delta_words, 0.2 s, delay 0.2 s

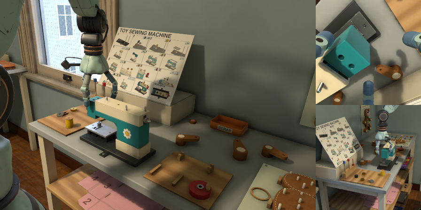R -203 296 800, 0 100 1, 27 -1 96, 99, tips 0 -58 147, 50 29 147, -50 29 147. Base. Camera 435, 2 37 93, 100 -5 0

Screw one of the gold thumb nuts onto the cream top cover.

R right 4 away 5 open 1t500500500i500500500m500500500 B500500500
